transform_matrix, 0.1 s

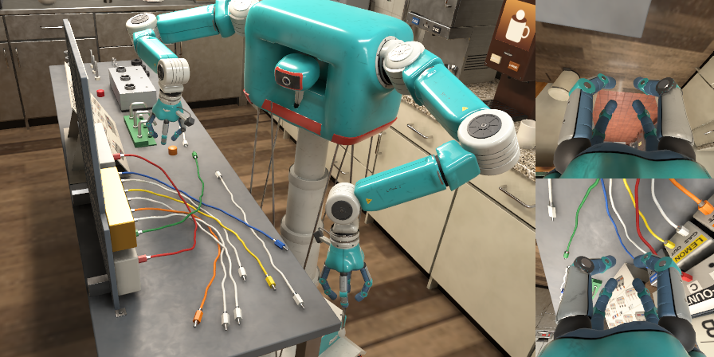R 346 -274 223, 2 -24 -97, 77 -62 16, 37, tips 0 -25 123, 25 0 123, 0 25 123, -25 0 123. L 369 426 131, 4 24 -97, -84 -52 -16, 37, tips 0 25 123, 25 0 123, 0 -25 123, -25 0 123. Base. Camera 1058 818 881, -62 -58 -52, -71 70 6
right matrix: 0.638 0.770 0.017 0.346 0.751 -0.617 -0.237 -0.274 -0.172 0.164 -0.971 0.223; gripper: 0.037; thumb: 0.000 -0.025 0.123; index: 0.025 0.000 0.123; middle: 0.000 0.025 0.123; ring: -0.025 0.000 0.123
left matrix: 0.543 -0.839 0.042 0.369 -0.820 -0.519 0.240 0.426 -0.180 -0.164 -0.970 0.131; gripper: 0.037; thumb: 0.000 0.025 0.123; index: 0.025 0.000 0.123; middle: 0.000 -0.025 0.123; ring: -0.025 0.000 0.123
base: 0.000 0.000 0.000

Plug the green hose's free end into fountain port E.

right matrix: 0.637 0.770 0.018 0.346 0.751 -0.616 -0.237 -0.274 -0.171 0.164 -0.971 0.223; thumb: 0.000 -0.026 0.123; index: 0.026 0.000 0.123; middle: 0.000 0.026 0.123; ring: -0.026 0.000 0.123
left matrix: 0.543 -0.839 0.041 0.369 -0.820 -0.519 0.240 0.425 -0.180 -0.164 -0.970 0.131; gripper: 0.038; thumb: 0.000 0.025 0.124; middle: 0.000 -0.025 0.124; ring: -0.026 0.000 0.124
base: 0.000 0.001 -0.010
